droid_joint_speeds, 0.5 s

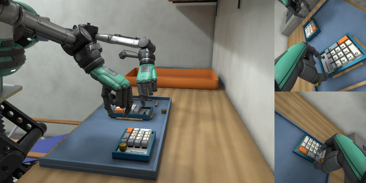R joints 122 59 -124 129 -127 71 -86, 472 -197 115, 0 0 -100, 97 -26 0, 15, tips 15 26 125, 15 68 126, 7 44 74, -10 40 66, -21 40 59. L joints 89 29 -89 69 116 -64 -72, 565 47 72, 10 0 -100, 21 98 2, 28, tips 15 -17 125, 16 -76 126, 7 -44 75, -10 -40 66, -21 -39 59. Torso joints 234. Base. Camera 498 -825 347, 4 96 -27, 100 -5 -1

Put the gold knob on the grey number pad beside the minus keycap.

[0.00, 0.00, 0.00, 0.00, 0.00, 0.00, 0.00, 0.85, 0.000, 0.000, 0.000, 0.000, 0.000, 0.000, 0.000, 0.000, 0.000, 0.000, 0.000, 0.000, 0.000, 0.000, 0.000, -0.08, -0.16, 0.11, -0.41, -0.04, 0.08, -0.27, 0.86, 0.001, -0.015, -0.002, 0.000, 0.014, -0.003, 0.000, 0.000, -0.002, 0.000, -0.002, -0.001, 0.000, 0.000, 0.000, 0.000, 0.000, 0.000, 0.000]
